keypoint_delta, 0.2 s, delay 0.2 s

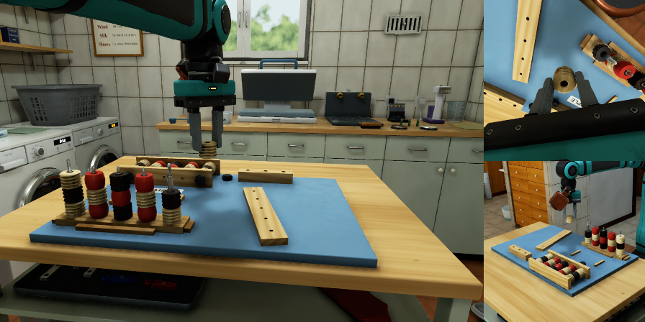R -68 126 593, 1 100 0, -78 1 -62, 36. Camera 1180, 0 26 96, 100 0 0

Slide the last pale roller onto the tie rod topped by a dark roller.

R437489446491500494507499506
